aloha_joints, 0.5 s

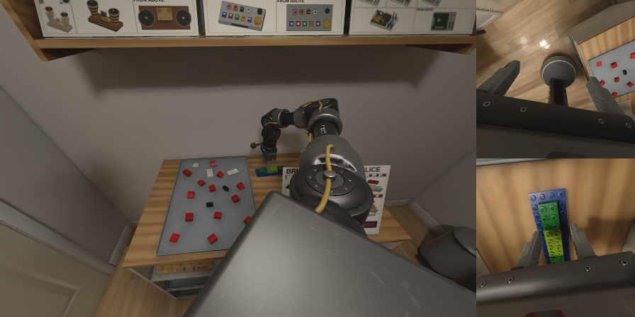R joints 77 81 -104 71 -64 6 33, 357 -707 62, 0 0 -100, 76 -65 0, 46. L joints 137 6 -134 68 -78 56 139, 585 184 484, 0 0 -100, 0 -100 0, 110. Torso joints 809. Base. Head -54 41. Camera 99 -70 692, 44 -61 -66, -81 -58 0
[2.391, 0.101, -2.341, 1.183, -1.361, 0.986, 2.425, 1.00, 1.348, 1.409, -1.819, 1.245, -1.114, 0.113, 0.576, 0.42, 0.809, 0.000, 0.000, 0.000, -0.950, 0.721]

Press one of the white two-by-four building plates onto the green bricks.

[2.391, 0.103, -2.338, 1.186, -1.360, 0.983, 2.428, 1.00, 1.412, 1.124, -1.847, 1.206, -1.154, 0.083, 0.671, 0.42, 0.809, 0.000, 0.000, -0.001, -0.948, 0.721]
